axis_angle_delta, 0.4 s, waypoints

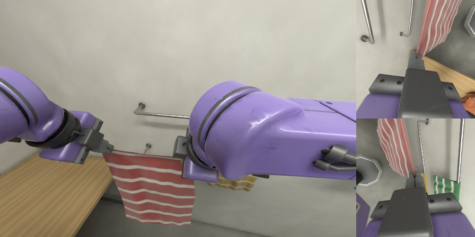R 349 -22 1334, 55 17 -82, 84 -14 53, 6. L 380 198 1338, 52 -9 -85, -83 14 -53, 2. Base. Head 0 30. Camera 141 0 1572, 87 0 -50, 0 -100 0

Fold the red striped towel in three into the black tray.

right position: 0.0 0.0 0.0; gripper: 0.5
left position: 0.0 0.0 0.0; gripper: 0.0
base: 0.0 0.0 0.0
